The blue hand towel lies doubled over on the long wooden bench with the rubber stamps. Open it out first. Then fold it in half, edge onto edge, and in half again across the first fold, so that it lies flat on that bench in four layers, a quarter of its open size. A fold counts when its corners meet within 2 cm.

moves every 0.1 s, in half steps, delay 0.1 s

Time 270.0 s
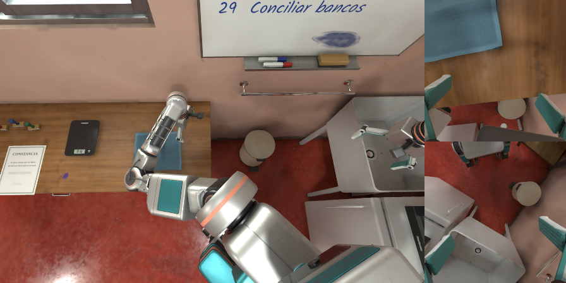C573 R637674298500600500428500569144e657617216 L459751348504600501528498596144e423707273

L450506478498488508500e495500468
L466504484499492506500e496498478
hold
hold
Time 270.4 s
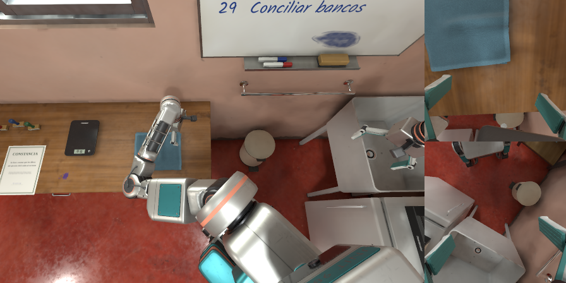C573 R637674298500600500428500569144e657616216 L453752345500600500523500597144e422707269

L498500499
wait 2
R474518507498506508500 L489506492500498500460
R446538512495514518500 L476514485500496500460
R408564519493522530500 L467520478500494500460
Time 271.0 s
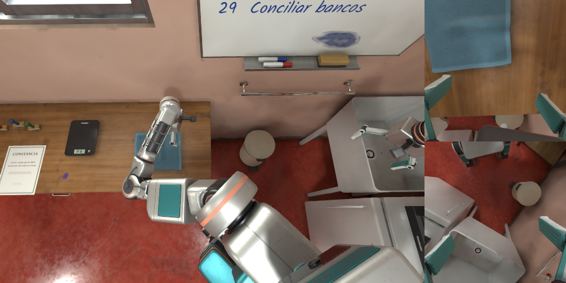C573 R636675298498600500429498570144e657618217 L452753344500600500522500598139e422708267

R383580524493528539500 L463524476500492500471
R365586523493532544500 L463524476500492500500e512526461
R356588523492534545500 L464524474500492500500e513528462
R351584520493536548500 L465526477500492500500e516530466
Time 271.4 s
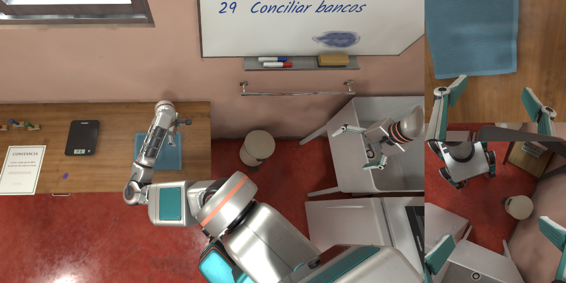C573 R618687302478597497441489580144e659631224 L446756340500600500518500598100e424712261

R348580521492536550500 L465528477500494500500e516528466
R346574518492536550500 L465530477500494500500e517528468
R344568517492536550500 L467530476500494500500e519528469
R340564515492538550500 L468532479e519530472
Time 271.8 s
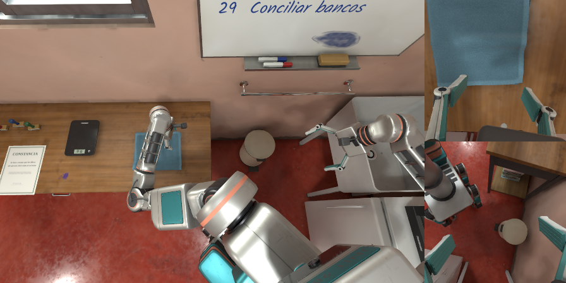C573 R597699305456590499459481589144e660643228 L441760337500600500515500599100e426715256

R339560514493538551500 L470536480499496502500e523532474
R338556511493538551500 L472538481e526534477
R337552508492538553500 L475540482e529536479
R336548506492538553500 L477542483e531538480
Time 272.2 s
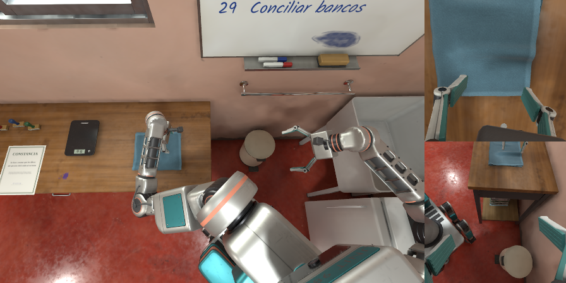C573 R572709307435576506484478596144e660662232 L436765334500600500513500599100e429720252

R340544503492536550500 L478544486
R363534502494532545500 L484544487
R392524499495526536500 L487542491
R432512500 L492530494
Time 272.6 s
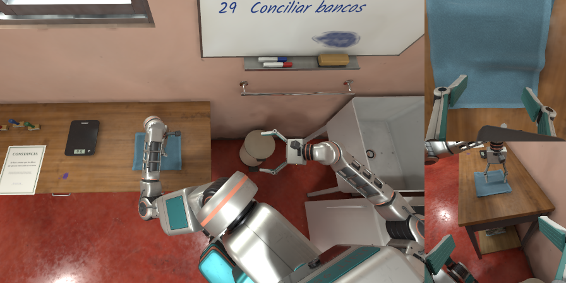C573 R546717308419557517509482598144e656682234 L433772331500600500512500599100e434726249

hold
R487502500502502505500
hold
hold
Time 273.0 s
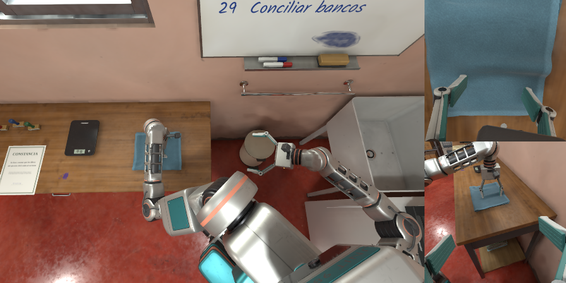C573 R538718308416549523517485597144e653688234 L432776330500600500512500599100e437729248

L500500500
L500502500
L500506500
L500510500
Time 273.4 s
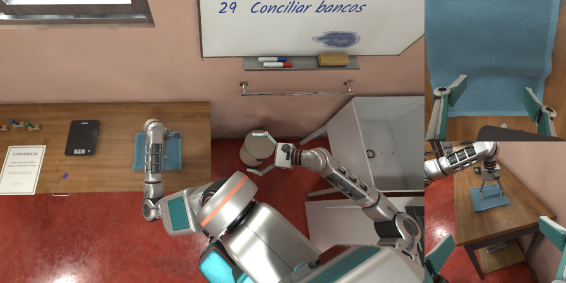C573 R538718308415548523517484597144e653689234 L432776330500600500512500599100e437729248

L500512500e513514500
L500512500
L500512500
L498512499
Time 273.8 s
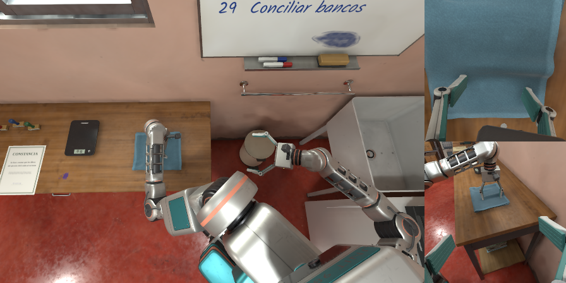C573 R538718308415548523517484597144e653689234 L432778330500600500512500599100e439731248

L500514500
L500514500
L500514500
L500512500
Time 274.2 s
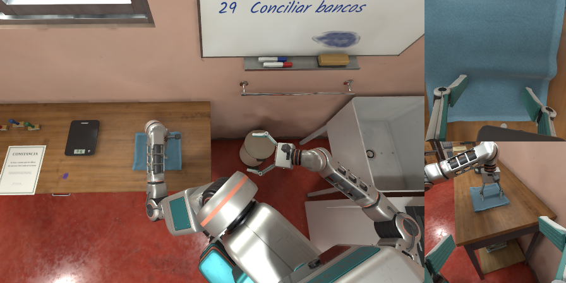C573 R538718308415548523517484597144e653689234 L431780330500600500512500599100e440732248

L500512500
L500512500
L500514500
L500500500
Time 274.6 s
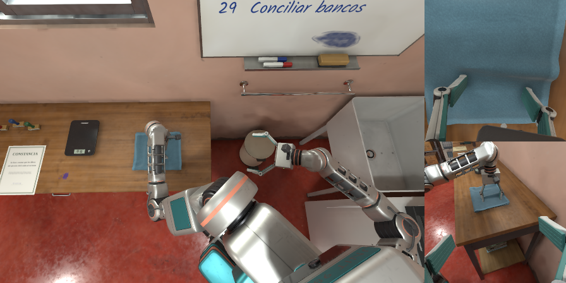C573 R538718308415548523517484597144e653689234 L431782330500600500512500599101e441733248

hold
hold
hold
hold
hold
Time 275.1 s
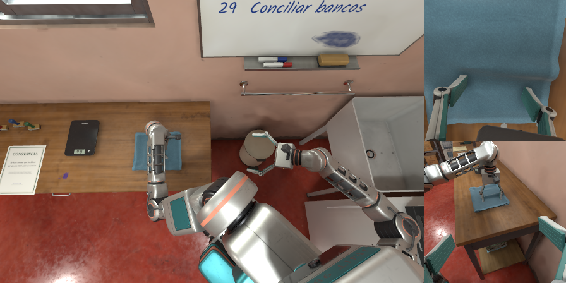C573 R538718308415548523517484597144e653689234 L431781330500600500512500599100e440732248

L502502501
L519502503501504498500
L538504509501508498500
L552504521501514498500
L559504534500520500500
L557504546500526500500
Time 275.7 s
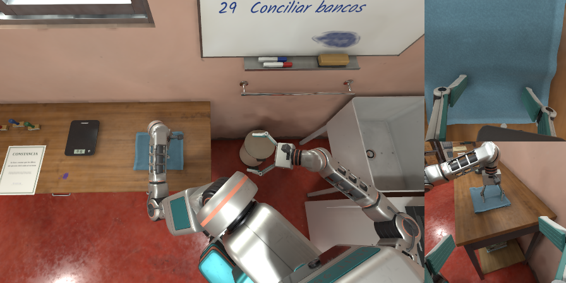C573 R538718308415548523517484597144e653689234 L436781332500600500516500599101e441733249

L555504554500532500500
L550502559501538498500
L547504561501542498500
L543504564501544498500
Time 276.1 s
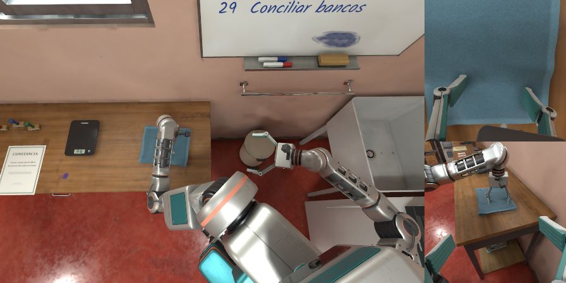C573 R538718308415548523517484597144e653689234 L444782339500600500531500595100e440732256

L539504564500544500500
L533502561500542500500
L526502553501536498500
L517504536501526498497
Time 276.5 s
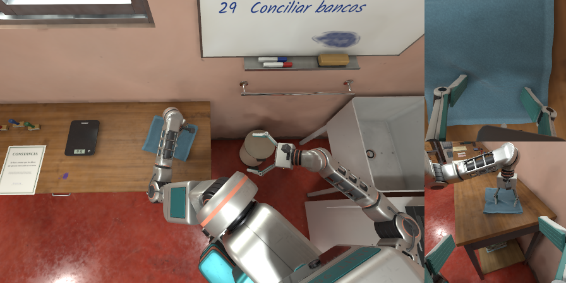C573 R538718308415548523517484597144e653689234 L451782350500600500555500584100e440731269

L509500521501514498509
L504484509
L503470504
L501470503
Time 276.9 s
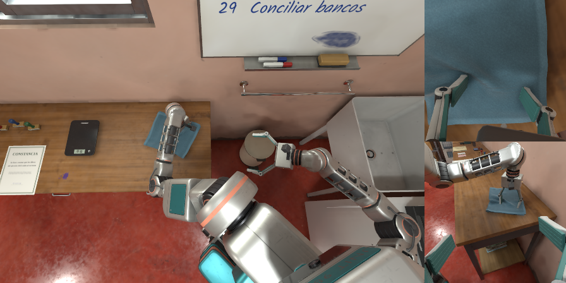C573 R538718308415548523517484597144e653689234 L453781353500600500562500579100e439730272

hold
hold
hold
hold
